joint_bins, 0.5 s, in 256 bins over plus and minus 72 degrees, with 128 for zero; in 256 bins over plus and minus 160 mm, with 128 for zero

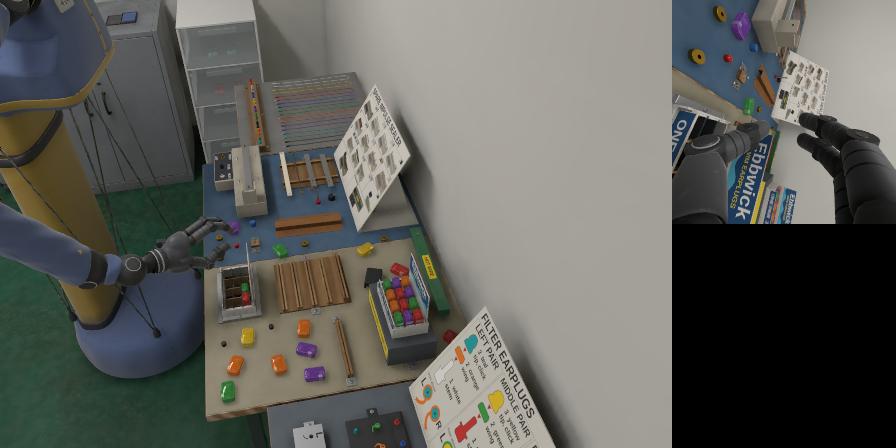R joints 29 83 -95 106 37 23 56, 552 -456 151, 71 66 -25, 14 21 97, 36, tips 0 -30 177, 15 29 178, -15 29 179. Torso joints 920. Base. Camera 889 -1562 1188, -2 74 -67, 100 0 -3

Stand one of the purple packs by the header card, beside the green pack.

143 125 130 131 82 136 52 60 128 128 128 128 128 128 128 128 128 128 128 128 128
